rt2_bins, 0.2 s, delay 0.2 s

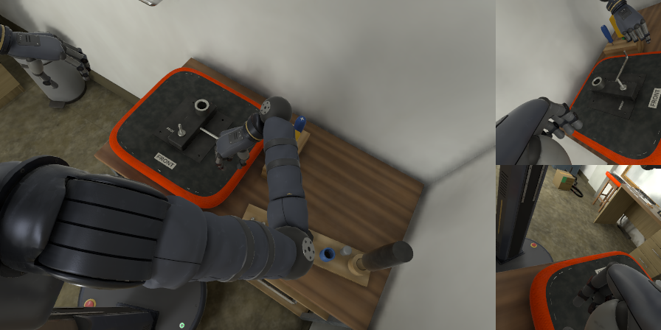R 367 -292 147, -10 -3 -99, -32 95 0, 17, tips 15 23 125, 15 67 126, 6 43 74, -10 40 67, -21 39 59. L 441 131 300, 6 -9 -99, -54 84 -10, 61, tips 15 -9 125, 21 -85 126, 4 -85 125, -12 -86 122, -27 -88 109. Base. Camera 22 -361 902, 43 3 -90, 19 -98 6

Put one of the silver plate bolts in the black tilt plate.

0 105 107 108 132 121 156 250 128 129 128 128 131 129 128 128 128 128 127 128 128 128 127 128 128 128 128 128 128 93 128 128 128 128 128 128 128 128 128 128 128 128 128 128 128 128 128 128
